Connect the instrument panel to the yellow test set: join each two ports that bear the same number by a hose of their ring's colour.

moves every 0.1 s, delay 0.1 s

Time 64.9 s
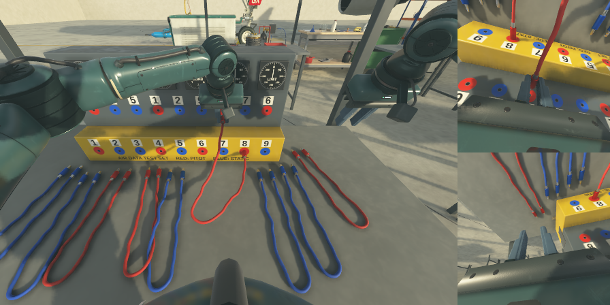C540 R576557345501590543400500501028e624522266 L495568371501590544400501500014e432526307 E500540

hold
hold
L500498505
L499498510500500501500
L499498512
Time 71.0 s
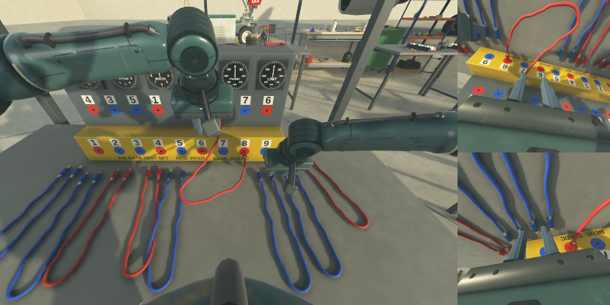C540 R537600342499591542400500497031e605531291 L487558339499590543400501497031e415518300 E500540

R500501501
R500507505
R500515509500499500500
R500519511
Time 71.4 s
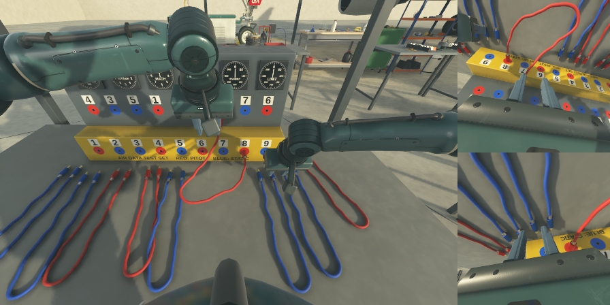C540 R537602343499591542400500497031e605532292 L487558339499590543400501497031e415518300 E500540

R500518510
R500516508
R500514506
R500509504
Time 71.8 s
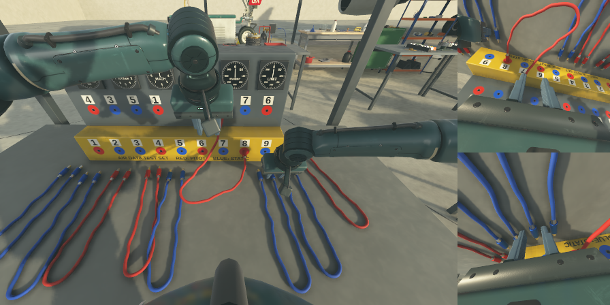C540 R537609347499591542400500497031e603536294 L487558339499590543400501497031e415518300 E500540

hold
hold
R500500500500500500469
hold
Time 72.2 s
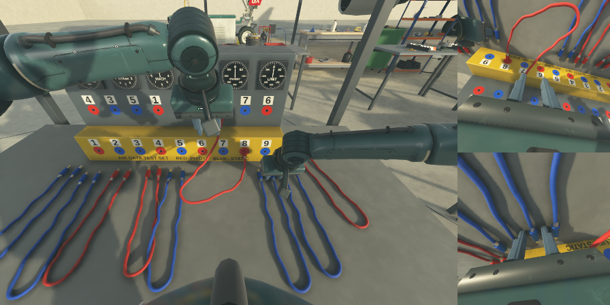C540 R537611348499591542400500496031e603537294 L487558339499590543400501497031e415518300 E500540

hold
hold
hold
hold
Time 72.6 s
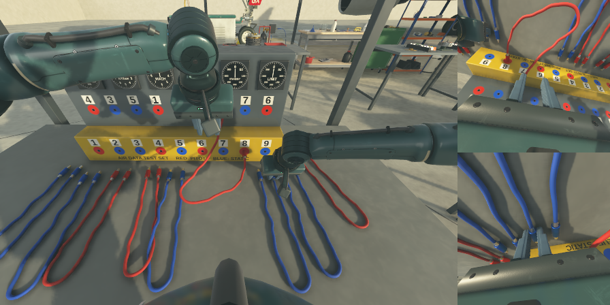C540 R537611348499591542400500496014e603537294 L487558339499590543400501497031e415518300 E500540

hold
hold
R507487498 L517500499500498500500
R516475495500501500500e515485487 L534500497500495500500
R532473493500503500500e524485478 L548500496500494501500
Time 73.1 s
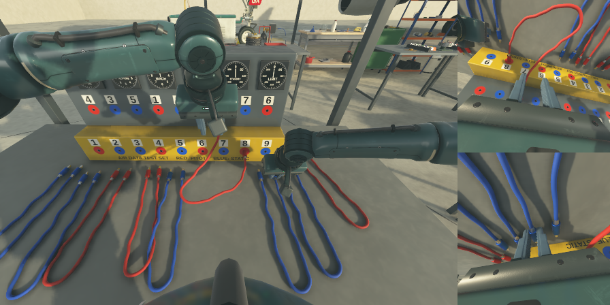C540 R539607347499591542400500497014e604536293 L492558339499590543400501495031e418517301 E500540

R544482492500504500500e531492470 L553500496500493500500
R551491493500505500500e534500465 L556501496500492500500
R554497493500505500500e532502463 L555504496500492500500
R554499493500505500500 L548517499501494500500
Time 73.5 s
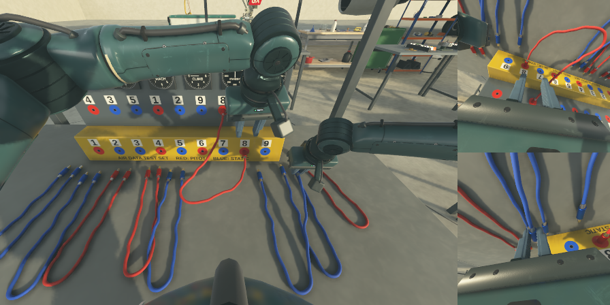C540 R560601344502590543400500504014e619533278 L516559337493591542401500483031e446515304 E500540

R551499494500505500500 L538532502501495499500
R543500495499505500500 L523546506
R533500496500504499500 L509552508
R518500498500502499500 L502555509e504527505
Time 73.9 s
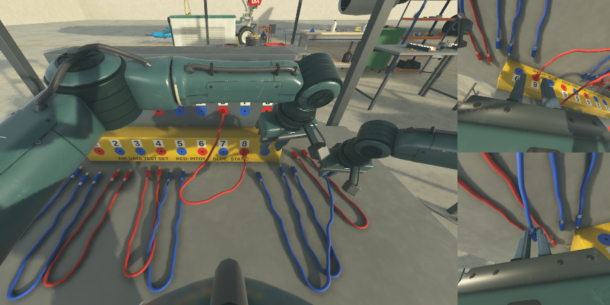C540 R579601341504591542401500510014e627535265 L527576339491590542402500478031e458525306 E500540

L500553508e503525504
L500545507500500500500e503523503
L499534505e503519502
R500500500 L500519503e501509500
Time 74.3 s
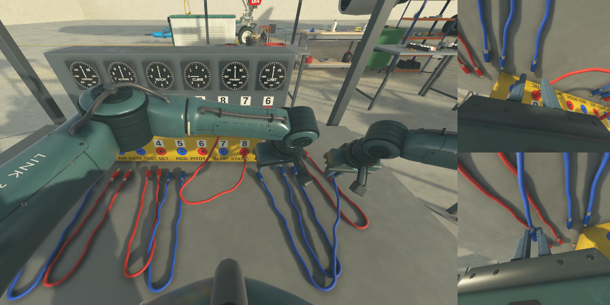C540 R580601341505591542401500511014e628536264 L527595342491590542402500478031e460534307 E500540

Re499498501
L500499500
hold
hold
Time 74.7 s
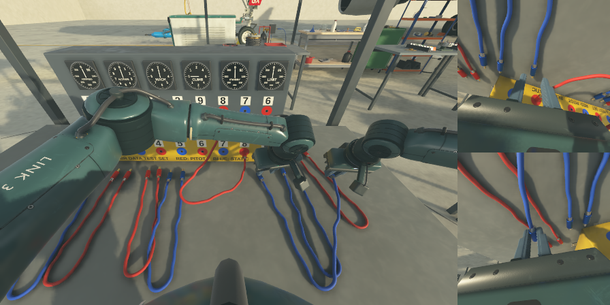C540 R580601341505591542401500511014e628535264 L527596342491590542402500478031e460534307 E500540

hold
L500510505500498500500
L499520510500496500500
L498525511
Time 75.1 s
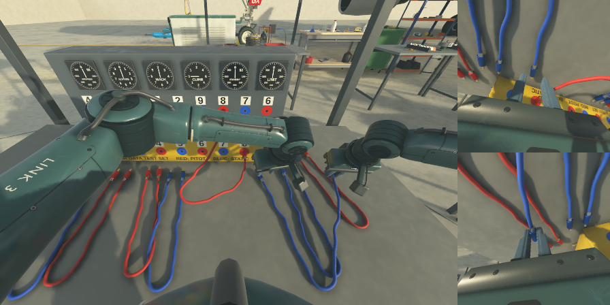C540 R580601341505591542401500511014e628535264 L527601344490590542403500476031e461537307 E500540

L498522511500498499500
L498520509
L498517507
L499510504
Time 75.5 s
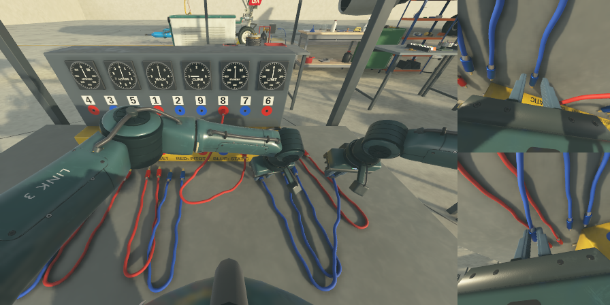C540 R580601341505591542401500511014e628535264 L526609348490590542403501474031e462542307 E500540

hold
hold
L500502501500500500469
hold
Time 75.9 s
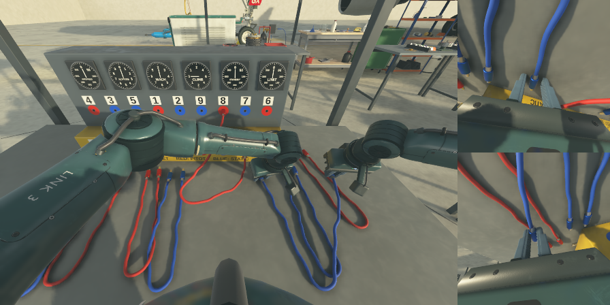C540 R580601341505591542401500511014e628535264 L526610349489590542403501474029e462542307 E500540

hold
hold
hold
hold
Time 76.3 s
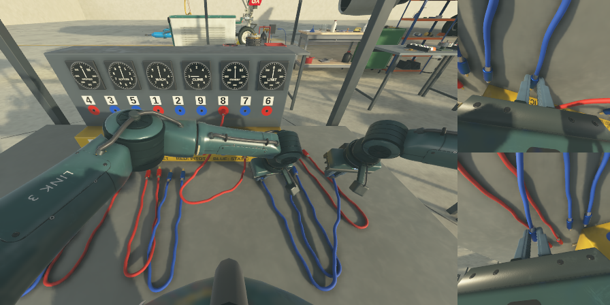C540 R580601341505591542401500511014e628535264 L526610349489590542403501474014e462542307 E500540

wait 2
L500484498
R500498499 L500466496
R500484496 L500450495
R500467493 L500445494e496467498
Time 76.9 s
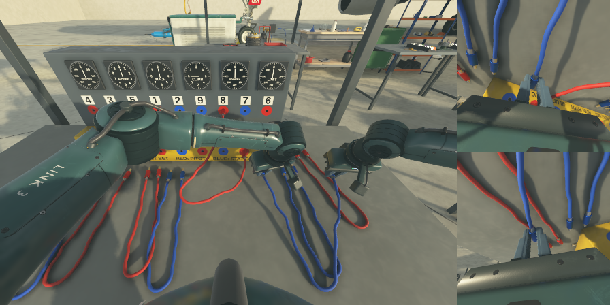C540 R580598341505591542401500511014e628534263 L526598347490590542403501474014e460537307 E500540

R497454493 L500441493
R493449494 L499441493
R483452504500498500500e492480511 L497443493
R473459516 L492446495499501501500
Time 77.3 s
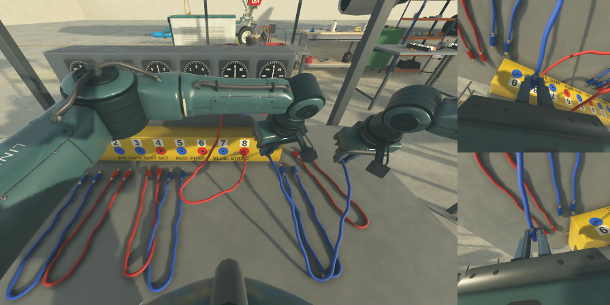C540 R577578339504590542400500510014e627529263 L526573344490590542403501474014e458523305 E500540

R465468526500498499500 L477455498500504501500
R460476531500497500500 L461467501500508500500
R458479534500497500500 L449482504500511500500e442491500
R459480534500497500500 L445495505499511500500e438500498
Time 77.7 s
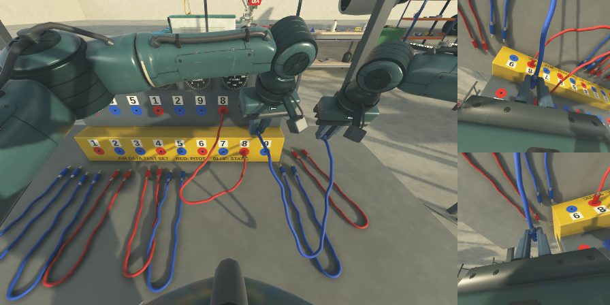C540 R561567351503591542400500506014e616521278 L512558344494590543401501484014e442516305 E500540

R459480533500497500500 L445507506499511500500e439507495
R461481532500497500500e461485529 L449515508499510500500
R467483527501497500500 L462531509500508501500
R475487521 L477545510500505501500
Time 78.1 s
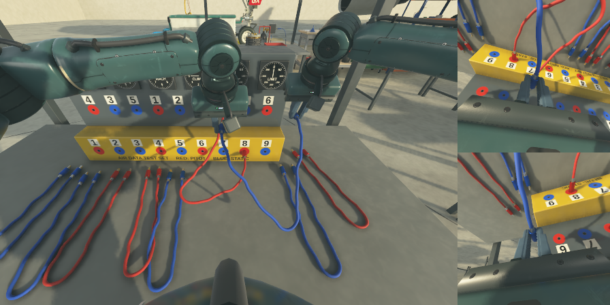C540 R545559364501591542400501502014e600515291 L491565347500590543400501498014e420521303 E500540

R486494511 L490555510
L498556511500501500500
L504553510e504525505
R501500500 L509549508
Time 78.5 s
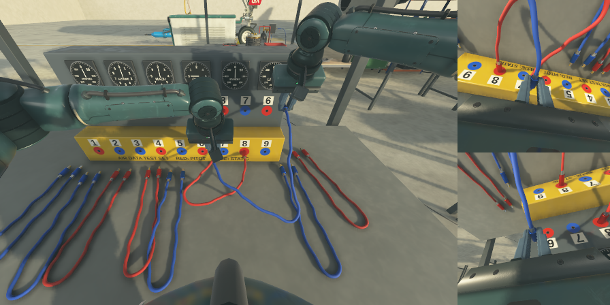C540 R541557367501591542400500501014e596514293 L489588352500590543400500501014e418533304 E500540

L514536507
L517525505
L512512502
hold
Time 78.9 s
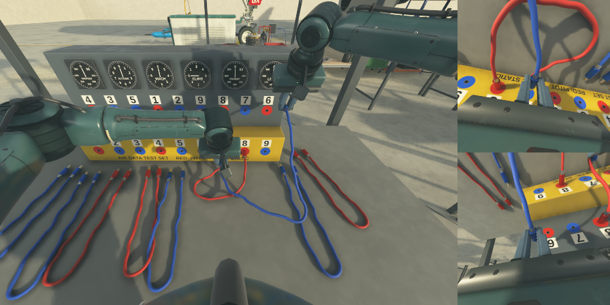C540 R542557367501591542400500501014e596514293 L494599354500590543400500500014e424539307 E500540

hold
L500500500
hold
L500500501
L500500505500500499500
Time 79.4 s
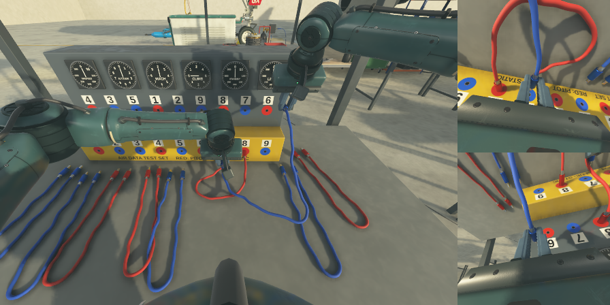C540 R542557367501591542400500501014e596514293 L494599354500590543400500500014e424539307 E500540

L500500510
L500500512
L501500512
L501500510
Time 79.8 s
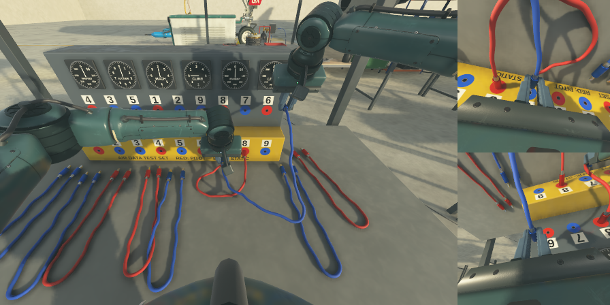C540 R542557367501591542400500501014e596514293 L494599358501590543400501500014e425539307 E500540

L501500508
L500500506
L500499506
L500499506
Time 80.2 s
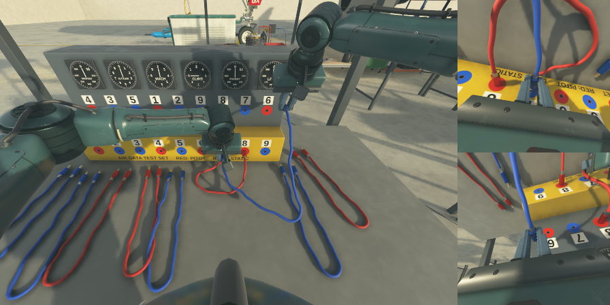C540 R542557367501591542400500501014e596514293 L494599361501590543400501500014e426540307 E500540

L501500505
L501500505
L501500506
hold
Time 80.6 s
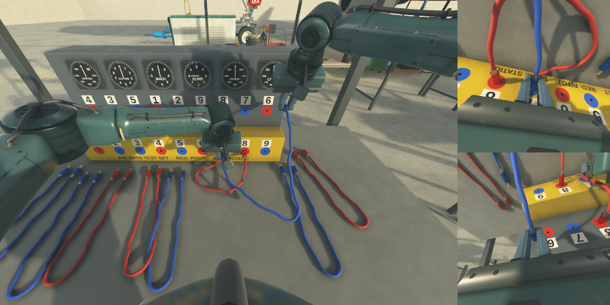C539 R542557367501591542400500501014e596514293 L494599363501590543400501500014e427540308 E500540

hold
hold
L501501506
L501501510
L501501511e505497501
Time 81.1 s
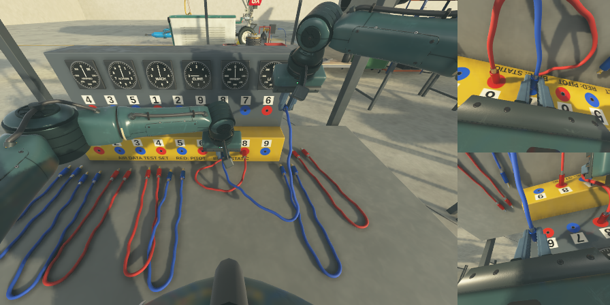C539 R542557367501591542400500501014e596514293 L494599364501590543400501500014e428540308 E500540

L501501512e504499501
L501501514e504501501
L501501515e504502501
R501502502 L501501516e505500501
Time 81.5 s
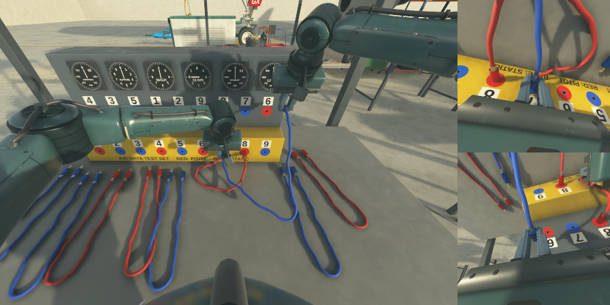C539 R542558368501590543400500501014e596515294 L495599365500591541400500500014e429540308 E500540

L501501516e502501500
L501501517
L501501518
L501501519
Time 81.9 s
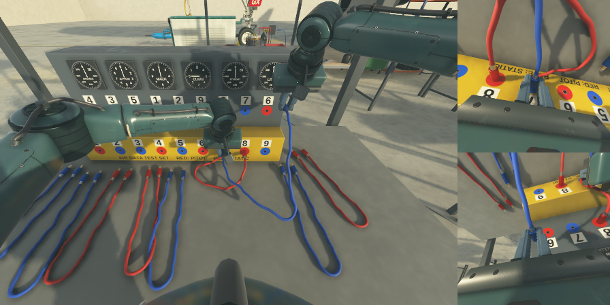C539 R542557368501590543400500501014e596514294 L495599366500591540400500500014e430540309 E500540

L501501520
hold
hold
hold
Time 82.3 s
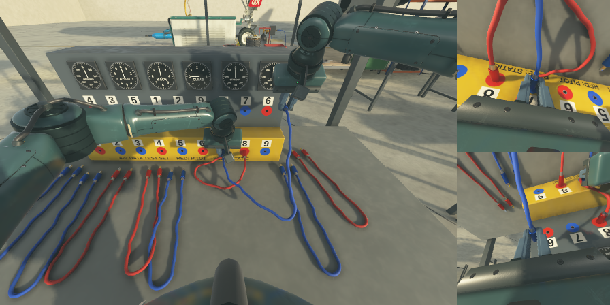C539 R542557368501590543400500501014e596514294 L495599366500592540400500500014e431540309 E500540

hold
L501501514
L501501509
L501500504
L501500500503500499514
L501500500
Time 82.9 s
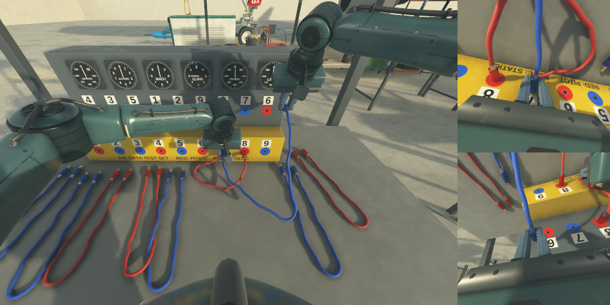C540 R542557367501591542400500501014e596514293 L494599365500591541400500500014e429540308 E500540

L501500500
hold
hold
hold
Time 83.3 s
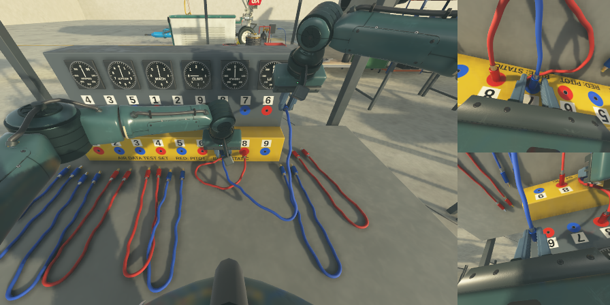C540 R542557367501591542400500501014e596514293 L495599365501591542400501500028e428540308 E500540

L500484498
L500466495
L500450494e495474497
L500444493e497469496
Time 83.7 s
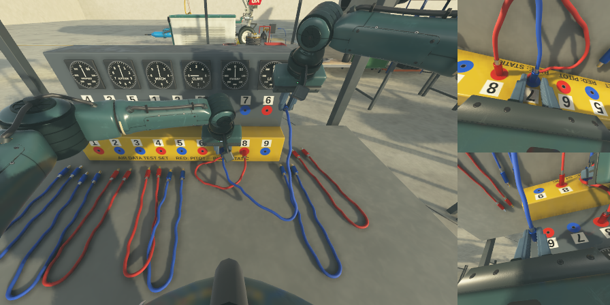C540 R542557367501591542400500501014e596514293 L495590363501590543400501500028e427534307 E500540

L499441493e498469495
R498500500 L497443492e497472494
R486501501 L484448492
R472502503 L468457493501499500500
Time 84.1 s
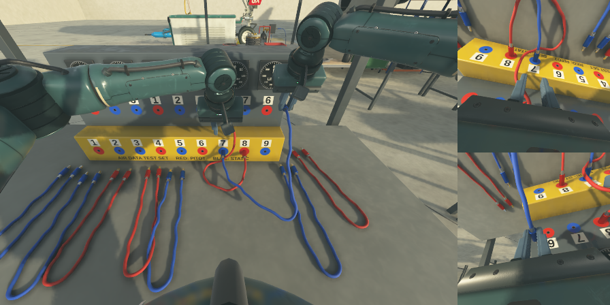C540 R541557367501591542400500501014e596514293 L494570360501591542400501501028e426525305 E500540

R459504504e470496514 L452474494
R453506504e464496515 L445489493
R454511504500499500500e465501514 L443497491
R460518503e469506513 L442498491
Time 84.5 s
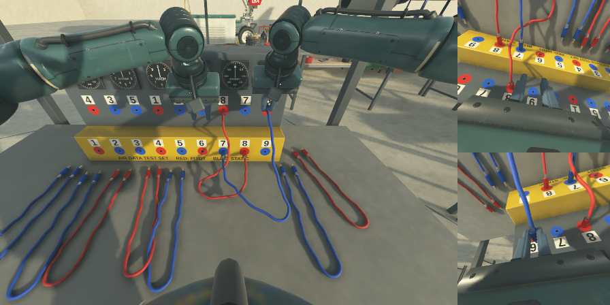C540 R524559369501591542400500501014e581513300 L474557356501590543400501500028e406521297 E500540

R474523503 L443498492
R486523501 L443498492
R495515500 L443498492e462507468
L443498492e465507466
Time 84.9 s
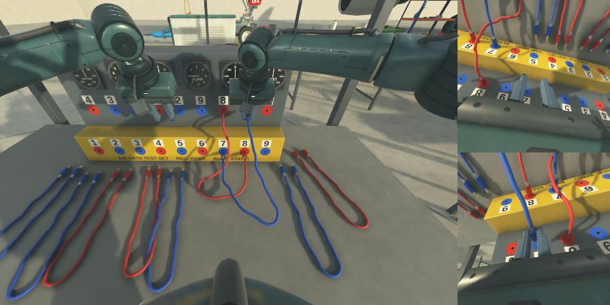C540 R514568370501591542400500501014e575517303 L450557353501590543400501500028e389524285 E500540

L443497492e469508466
L446497492500500500500e473509467
L454498494
L465499495
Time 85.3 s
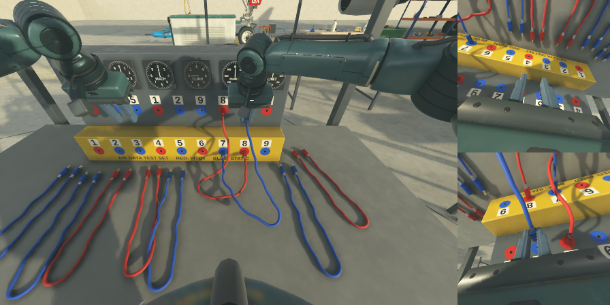C540 R514569370500591542400500501014e575517303 L427555349501590543400501500028e378528271 E500540

L480500497
hold
hold
hold
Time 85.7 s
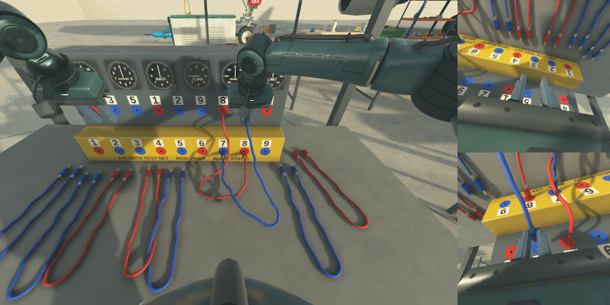C540 R514569370500591542400500501014e575517303 L420555348501590543400501500028e376529268 E500540

R500500500
R500500501
R500501506500501500500
R501501511
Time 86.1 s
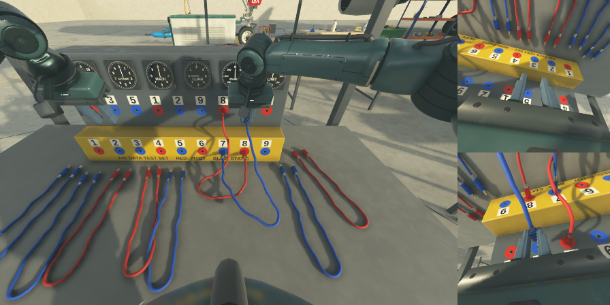C540 R514569370501591542400500501014e575517303 L420555348501590543400501500028e376529269 E500540

R500500513
R500500511
R500500509
R500500508
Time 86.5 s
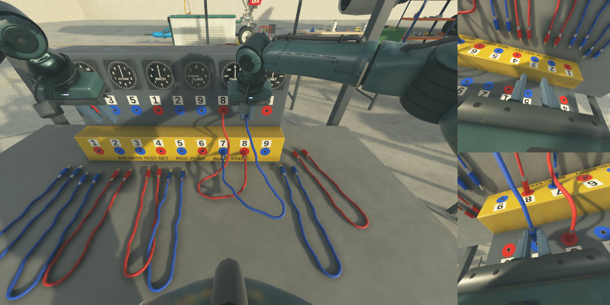C540 R515569375501591542400500501014e572519304 L420555348501590543400501500028e376529269 E500540

R499499507
R499500505
R500500505
R501500505
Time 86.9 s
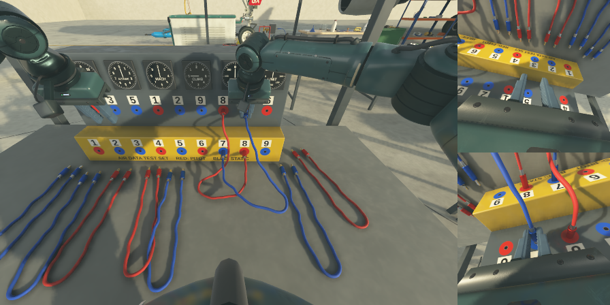C540 R514569377501591542400500501014e570520305 L420555348501590543400501500028e376529269 E500540

R500499506
R499500506
R500500506501500500500
R500500505
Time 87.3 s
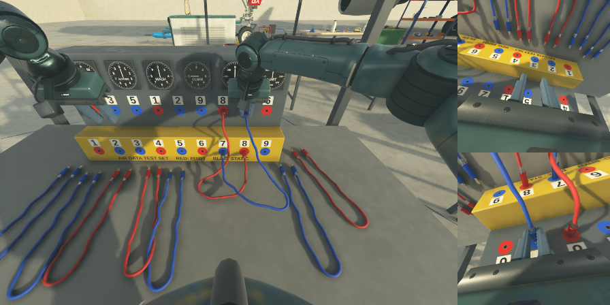C539 R514569379501591541400501502014e569520305 L420555348501590543400501500028e376529269 E500540

hold
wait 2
R500500508
R500500512
R499500513
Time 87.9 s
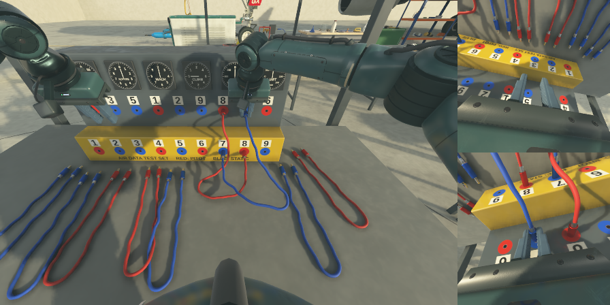C539 R514569380501591541400501502014e568521306 L420555348501590543400501500028e376529269 E500540

R499499513
R500500515 L499501502
R500500517
R500500518
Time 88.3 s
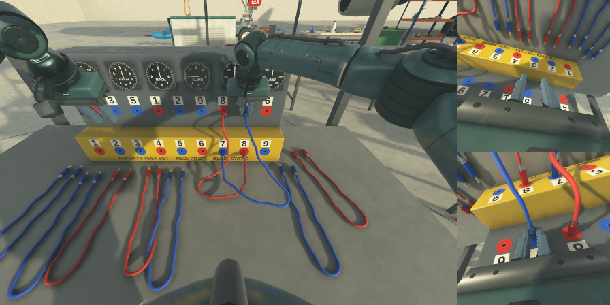C539 R514569381502592539400501502014e565521307 L420555348501590544400501500028e376529270 E500540

R500500520
R500500520
R499500518
R499499518
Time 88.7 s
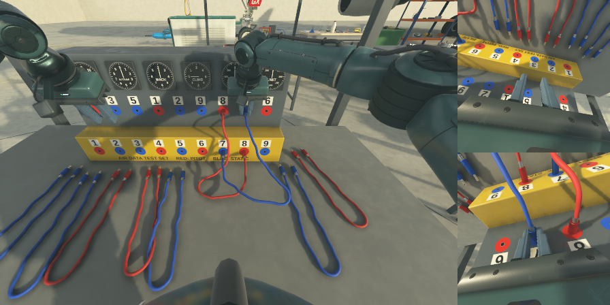C539 R514569383502592538400502502014e564522307 L420555348501590544400501500028e376529270 E500540

R499499518
R500499518
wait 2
R499500513
R499500508e505495498
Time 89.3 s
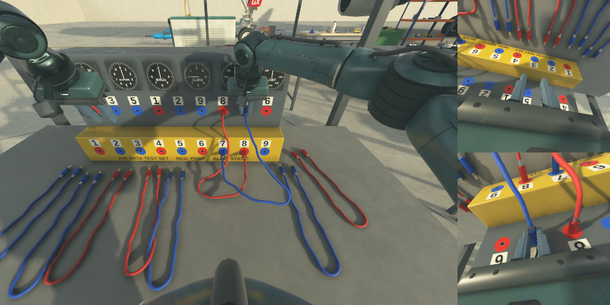C539 R514569383502592539400502501014e564522307 L420555348501590544400501500028e376529270 E500540

R499500503
R499500500503500501514
R499500499
L500500500
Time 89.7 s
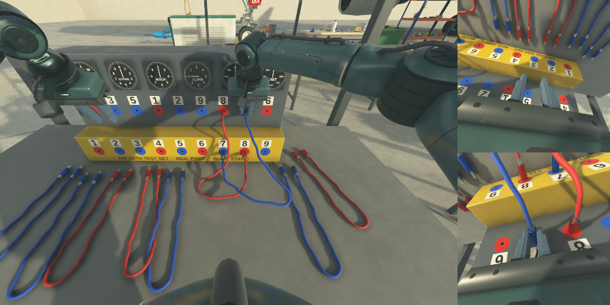C540 R514569382501591541400501501023e567520305 L420555348501590543400501500028e376529268 E500540

hold
hold
hold
hold
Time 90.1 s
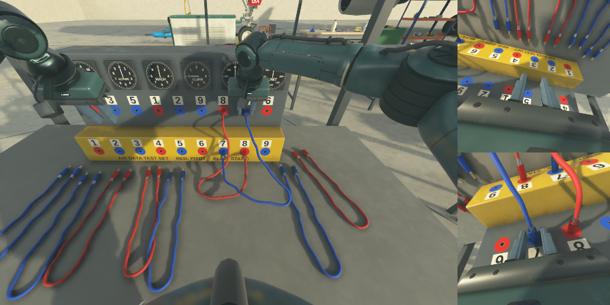C540 R514569382501591542400501502028e567520305 L420555348501590543400501500028e376529269 E500540

hold
R500487496
R500474489
R500469477
R500474466
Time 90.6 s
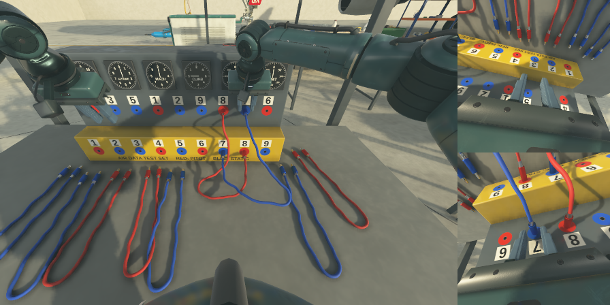C540 R514561377501591542400501501028e570516304 L420555348501590543400501500028e376529269 E500540

R500482458e523481487
R500490456e523483487
R501495461
R501497471
